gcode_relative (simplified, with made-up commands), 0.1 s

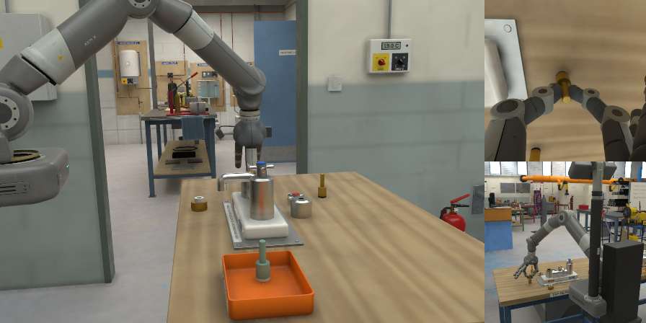R 672 198 61, 2 11 -99, 20 97 11, 4, tips 0 -15 175, 30 112 167, 0 12 178, -30 112 167. Camera 304 -1018 349, 27 95 -19, 96 -28 -3

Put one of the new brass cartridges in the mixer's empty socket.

G91 G1 X-0.1 Y-1.0 Z9.0 A0.0 B0.0 C0.5 S0.0
M100 (index) 0.0 -2.0 1.6
M100 (ring) 0.0 -1.8 1.4
